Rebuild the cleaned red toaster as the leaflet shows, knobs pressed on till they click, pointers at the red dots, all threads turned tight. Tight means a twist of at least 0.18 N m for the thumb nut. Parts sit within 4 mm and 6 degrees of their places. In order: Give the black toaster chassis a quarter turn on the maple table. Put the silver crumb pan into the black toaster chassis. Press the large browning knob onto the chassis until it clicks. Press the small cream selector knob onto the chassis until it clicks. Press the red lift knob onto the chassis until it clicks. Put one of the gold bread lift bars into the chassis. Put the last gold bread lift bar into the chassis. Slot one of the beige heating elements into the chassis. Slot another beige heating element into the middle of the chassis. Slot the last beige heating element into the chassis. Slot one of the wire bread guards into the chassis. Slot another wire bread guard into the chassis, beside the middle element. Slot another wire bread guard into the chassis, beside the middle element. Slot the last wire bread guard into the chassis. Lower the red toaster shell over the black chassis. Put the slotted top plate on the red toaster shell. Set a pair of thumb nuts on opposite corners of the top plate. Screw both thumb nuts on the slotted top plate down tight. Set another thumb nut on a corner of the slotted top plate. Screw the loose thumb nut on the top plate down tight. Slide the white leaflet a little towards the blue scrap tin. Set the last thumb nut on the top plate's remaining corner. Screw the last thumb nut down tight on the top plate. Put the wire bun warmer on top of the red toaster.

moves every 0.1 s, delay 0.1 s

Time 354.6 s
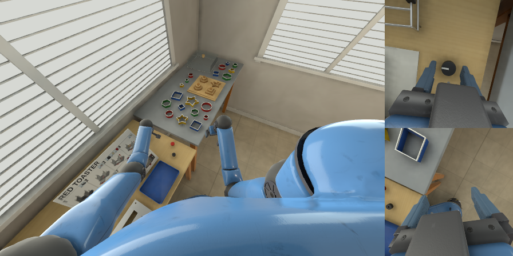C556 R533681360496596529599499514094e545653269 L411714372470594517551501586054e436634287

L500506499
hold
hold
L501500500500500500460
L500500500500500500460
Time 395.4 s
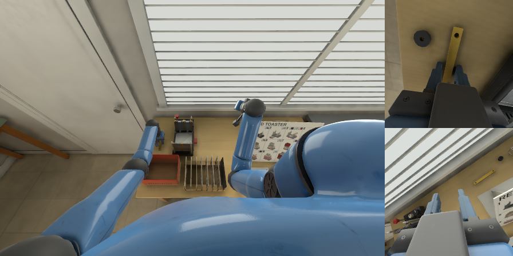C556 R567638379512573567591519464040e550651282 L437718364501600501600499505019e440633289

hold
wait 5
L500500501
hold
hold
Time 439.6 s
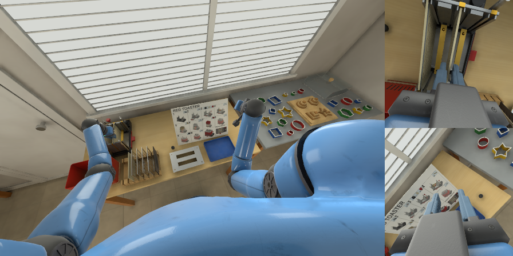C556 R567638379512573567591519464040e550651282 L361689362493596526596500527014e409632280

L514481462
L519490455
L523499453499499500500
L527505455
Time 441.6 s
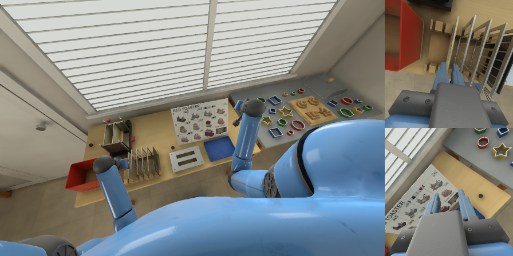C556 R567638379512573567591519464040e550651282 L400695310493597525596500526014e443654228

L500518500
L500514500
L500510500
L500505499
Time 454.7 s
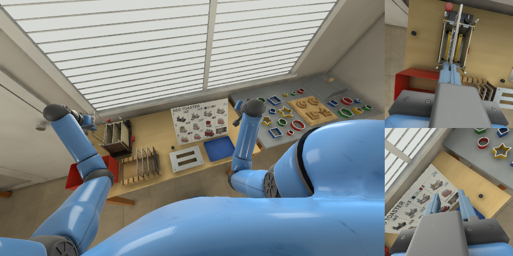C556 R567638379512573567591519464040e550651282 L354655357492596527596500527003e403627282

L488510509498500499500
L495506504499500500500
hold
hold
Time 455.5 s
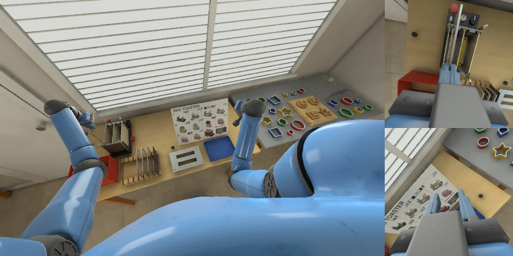C556 R567638379512573567591519464040e550651282 L351658360493596526597500526003e401624284

L501504497504500501500
L501506497502500500500
L501506498501500500500
L501506498
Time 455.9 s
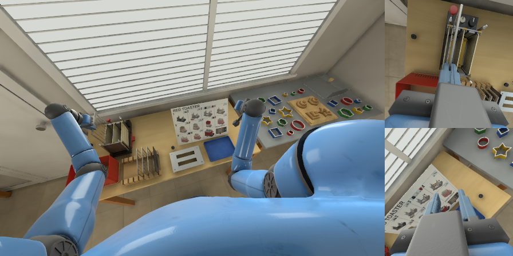C556 R567638379512573567591519464040e550651283 L351660359492595530597499526003e402627281

L500504500499500500500
L499503502497500499500
L499502504496500499500
L499501503497500499500
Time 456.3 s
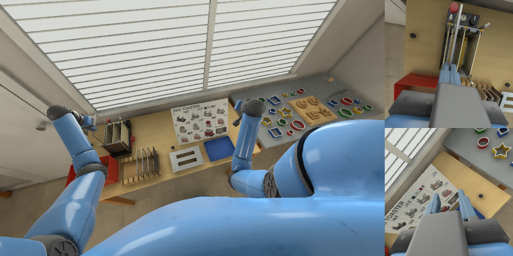C556 R567638379512573567591519464040e550651282 L351662360493596526597499526003e402625283

L500500502
hold
hold
L500499499
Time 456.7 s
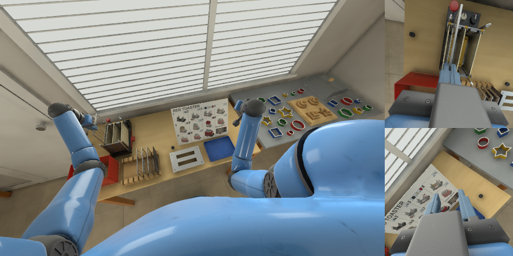C556 R567638379512573567591519464040e550651282 L351662360494596526597499526003e401624284

L500501499
L500511500
L500522500
L500529500
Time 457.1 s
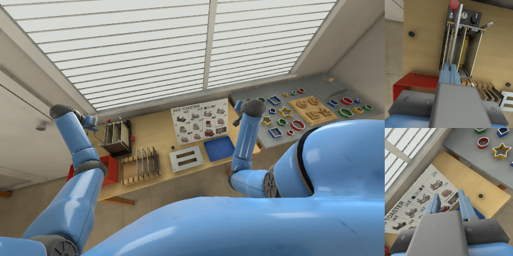C556 R567638379512573567591519464040e550651282 L350668360494597525596499526003e402625283

L499532500
L499532500
L500531499
L500525499
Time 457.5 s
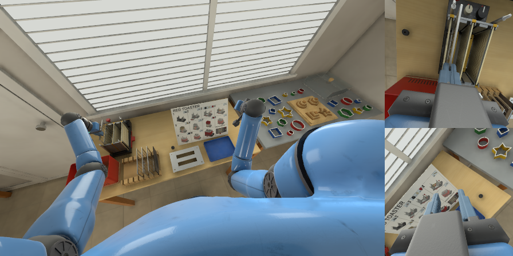C556 R567638379512573567591519464040e550651282 L350684360494597525597499526003e402626282

L500518499
L500513500
L500510500
L500505500
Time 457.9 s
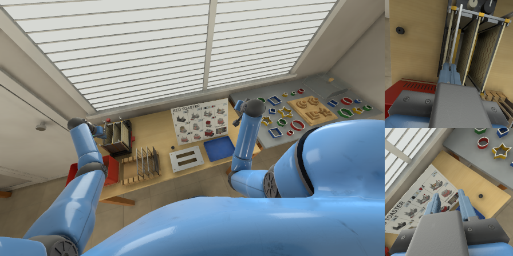C556 R567638379512573567591519464040e550651282 L350689361494596526596499526004e402626282

hold
hold
L500502499500500500510
hold
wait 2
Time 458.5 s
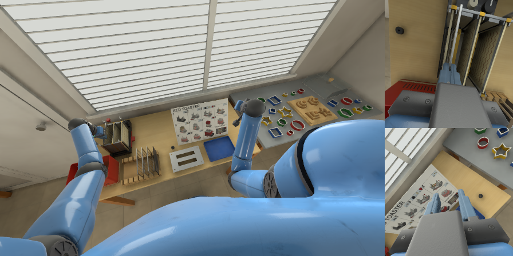C556 R567638379512573567591519464040e550651282 L350689360494597525596499526013e402626282

L500499500
hold
L501492500500500500503
L501481499
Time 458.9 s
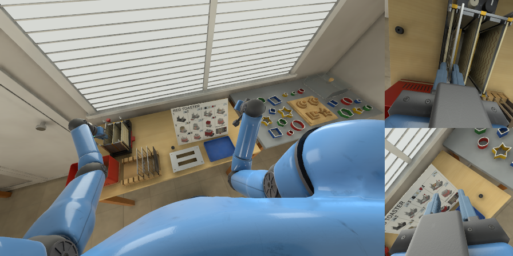C556 R567638379512573567591519464040e550651282 L350689360494597525596499526017e403627282

L509473494
L522472483
L533477475
L539486470
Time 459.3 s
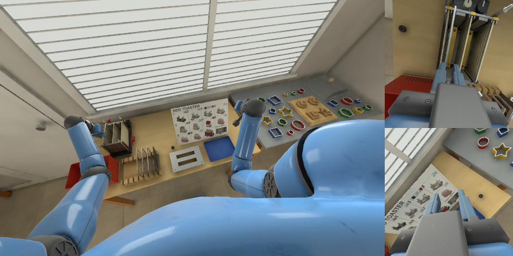C556 R567638379512573567591519464040e550651282 L357678355494596526596499526016e409635275

L543494469499499500500
L544500469
L543504470
L543506470
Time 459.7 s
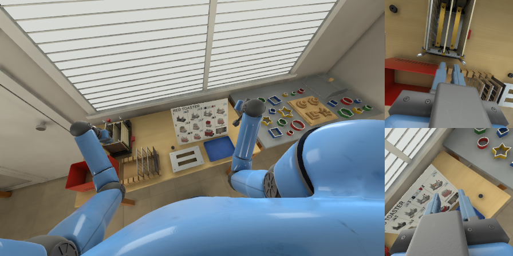C556 R567638379512573567591519464040e550651282 L378676340493596525596500527016e422646262

L543508470
L544509471500499500500
L544510471
L543511471
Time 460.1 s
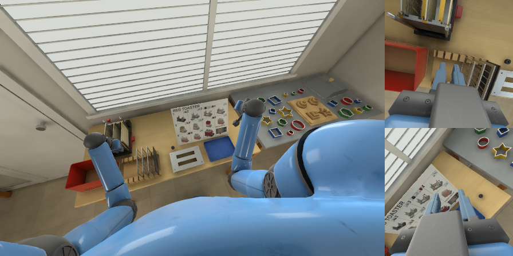C556 R567638379512573567591519464040e550651282 L397680327492596525596501528016e435652246

L540511472
L536511475
L529510480
L519507486
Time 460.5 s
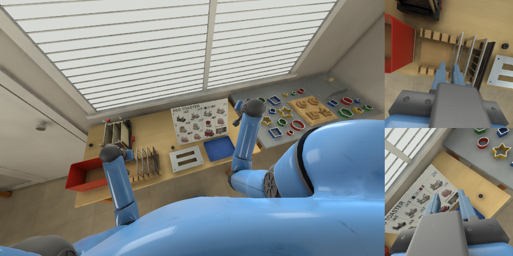C556 R567638379512573567591519464040e550651283 L412684316492596525596501528016e442654230

L511504492
hold
hold
hold
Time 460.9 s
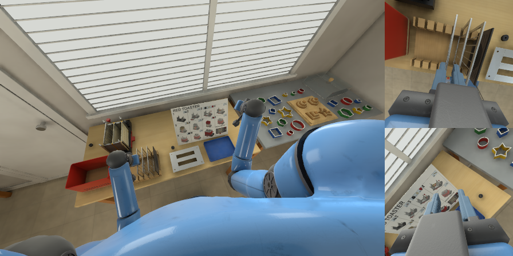C556 R567638379512573567591519464040e550651282 L415685314492596525596500528016e443654227

hold
hold
L499511499500499499500
L498522499500498497500
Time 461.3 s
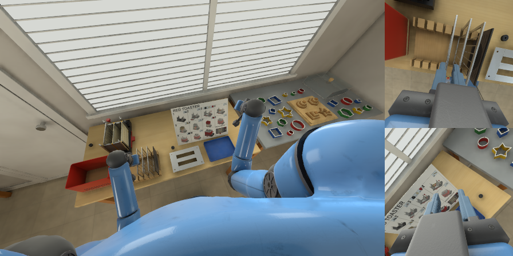C556 R567638379512573567591519464040e550651282 L415689314494597525596499529016e443654227

L498522499
L499517499
L500509500
L500502500
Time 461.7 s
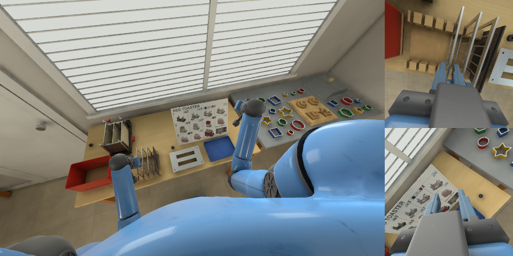C556 R567638379512573567591519464040e550651282 L415695314495597525595498530016e444654225

hold
L500499500500500500484
L500500500
hold
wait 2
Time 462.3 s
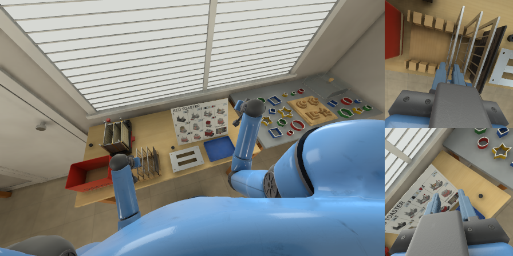C556 R567638379512573567591519464040e550651282 L415695314495597525595498530005e444654225

hold
hold
hold
L499489499
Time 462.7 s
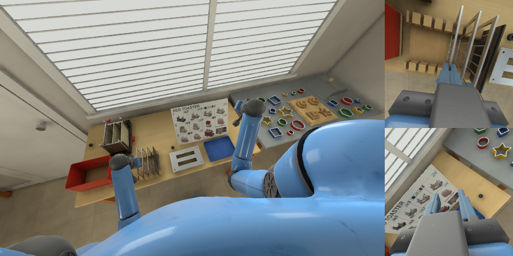C556 R567638379512573567591519464040e550651282 L415695314495597525596498528004e444654225

L499478499
L500467500
L499460501
L493457506502499501500
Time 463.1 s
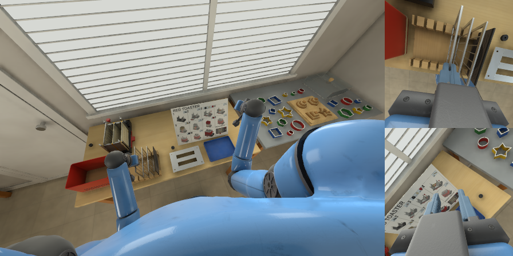C556 R567638379512573567591519464040e550651282 L414681314495597525595498530004e443654229

L486458511504500502500
L478458515507499504500
L472459519509499505500
L470461522510500506500
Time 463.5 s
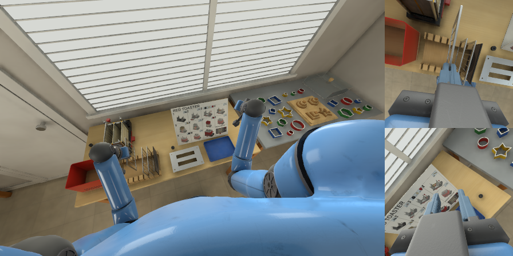C556 R567638379512573567591519464040e550651282 L405663320490593534595499530003e438653240

L468463524510500506500
L466469526508500505500
L464474529506500504500
L463481531502500502500
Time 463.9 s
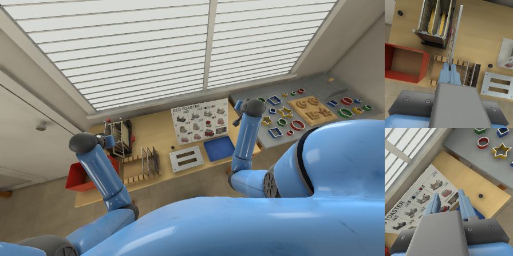C556 R567638379512573567591519464040e550651283 L388648334483587546595503530003e429650253

L463488532497501499500
L464497533494501497500
L465504533491500496500
L466510532490501496500
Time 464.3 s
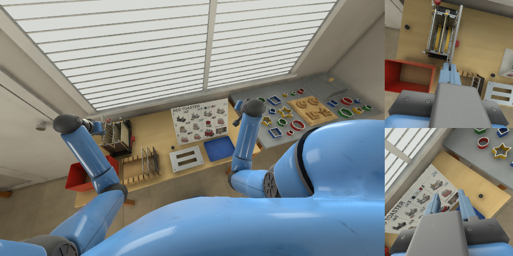C556 R567638379512573567591519464040e550651282 L374647347487592537596501529003e416640271

L468515531491501496500
L471518528493500497500
L476518523495500498500
L483515516497500499500
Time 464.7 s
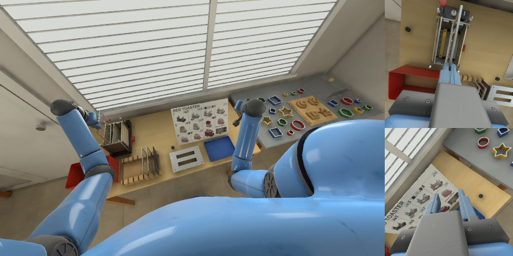C556 R567638379512573567591519464040e550651282 L361655359493596526596499528003e407628283

L489510510
L495505504
hold
hold
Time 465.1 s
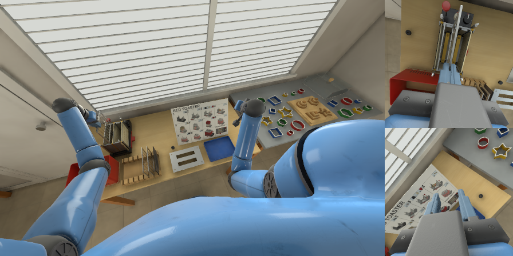C556 R567638379512573567591519464040e550651282 L358657362493597525596500528003e405626285

hold
hold
L500501500501501500500
L501501500502501501500
L501501500502501501500
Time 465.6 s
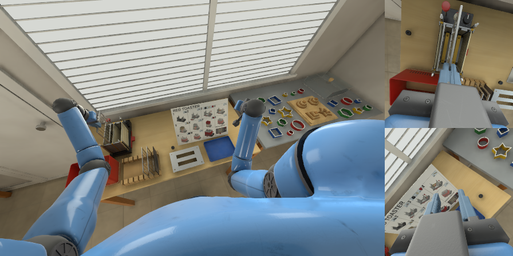C556 R567638379512573567591519464040e550651282 L358658362493596526596500527003e405626284

L501502499502501501500
L501503498502501501500
L501505498502501500500
L501506498
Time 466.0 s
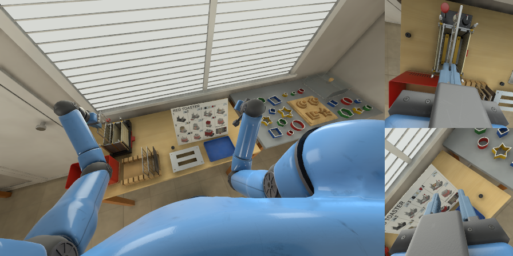C556 R567638379512573567591519464040e550651282 L358659362492595529597500526003e406628282

L500506498
L500504500499500500500
L499503502497500500500
L499502504497500499500
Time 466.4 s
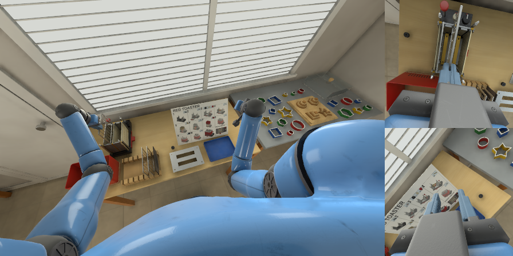C556 R567638379512573567591519464040e550651282 L358662362493596527597500526003e406628283

L500501504497500499500
L500500502
hold
hold
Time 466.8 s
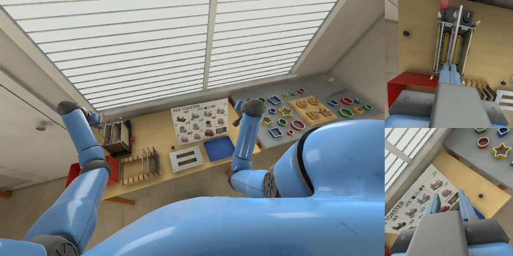C556 R567638379512573567591519464040e550651282 L358662363493597524597500526003e405626284

hold
L500511500
L500523500
L500530500
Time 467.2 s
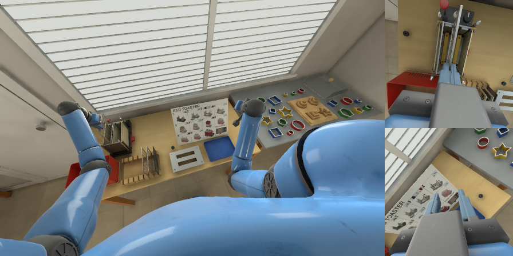C556 R567638379512573567591519464040e550651283 L358666363494597524597500526003e406627284

L500532500
L500532499
L500530499
L500525500
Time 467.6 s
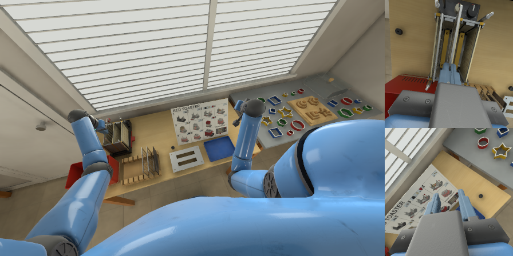C556 R567638379512573567591519464040e550651282 L358680363494597524597500526003e407629282

L501519500
L501513500
L500510499
L500505499
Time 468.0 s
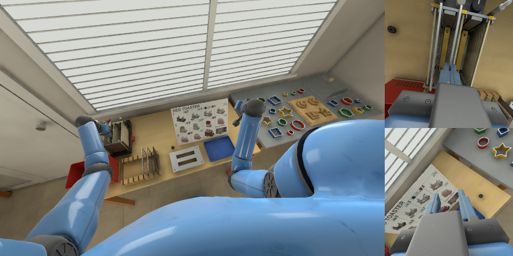C556 R567638379512573567591519464040e550651282 L358689363493597525597500526004e407629282

hold
hold
hold
L500502500500500500510
hold
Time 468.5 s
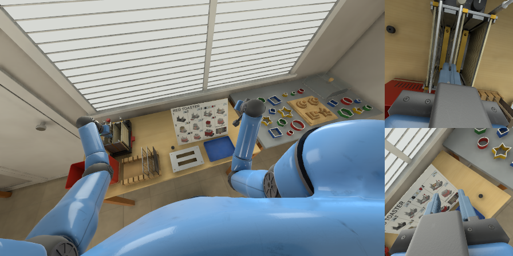C556 R567638379512573567591519464040e550651282 L358689363493597525597500526004e407629283

hold
hold
L500493500500500500503
L501480499
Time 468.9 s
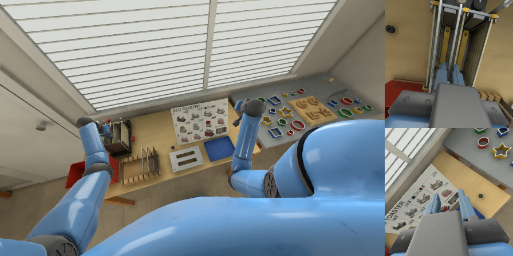C556 R567638379512573567591519464040e550651282 L358689363493597525597500526016e407629282

L510472493
L523470483500499500500
L534475475
L539483471
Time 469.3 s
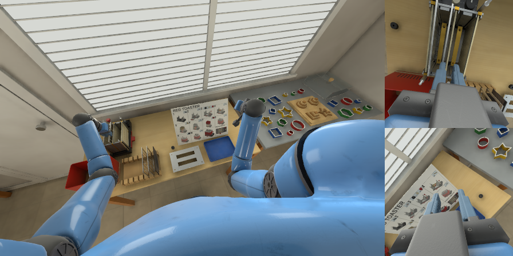C556 R567638379512573567591519464040e550651282 L367676356493597525596500526016e413636276

L542491469
L543498469
L543502469500499499500
L543505470
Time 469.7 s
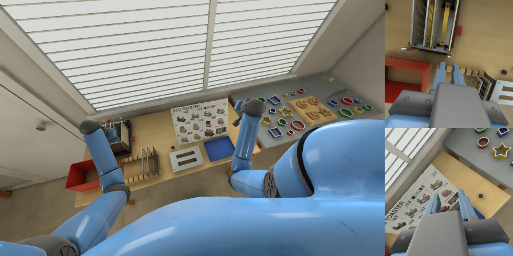C556 R567638379512573567591519464040e550651282 L385674343493596525596500527016e425646262

L544507470
L543509469
L543511469499499500500
L543513470
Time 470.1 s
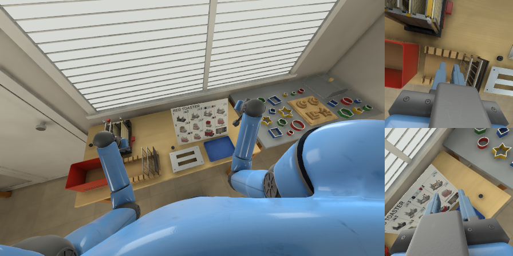C556 R567638379512573567591519464040e550651282 L405678329492597525596501528016e436652246

L540514472
L535514475500500499500
L528512480
L520509486
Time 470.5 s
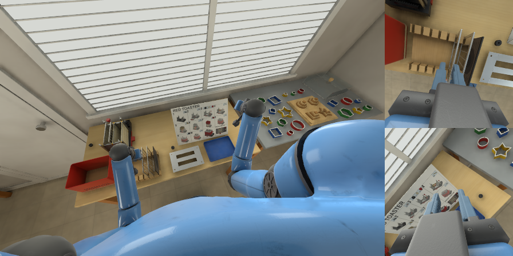C556 R567638379512573567591519464040e550651283 L420684318492597525596500529016e442654231

L511506492
hold
L501500500
hold
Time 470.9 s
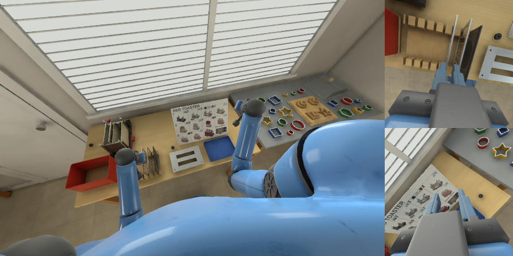C556 R567638379512573567591519464040e550651282 L423685316493597525596500528016e443654227

hold
hold
L498512499501499498500
L496523499501498497500
L497522499
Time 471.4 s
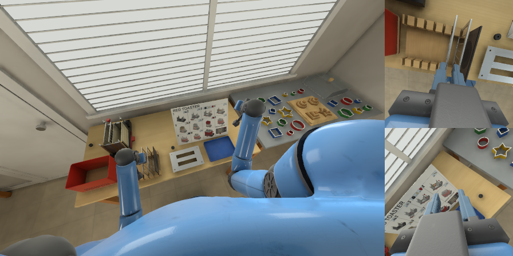C556 R567638379512573567591519464040e550651282 L422690316495597525595497530016e443654226

L499516499
L500509499
hold
hold
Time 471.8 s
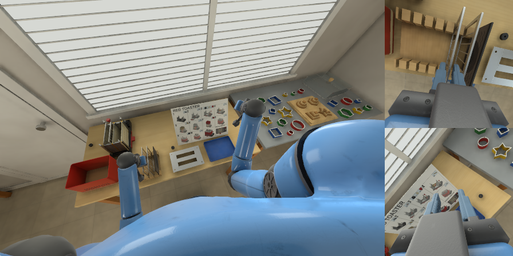C556 R567638379512573567591519464040e550651282 L422695316495597525595497530016e443654225

L500499500501500500484
hold
hold
hold
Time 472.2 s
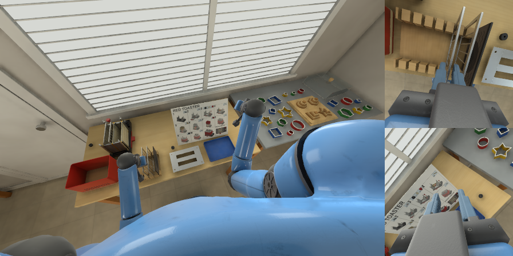C556 R567638379512573567591519464040e550651282 L422695316495596526595497530016e443654224

hold
hold
hold
hold
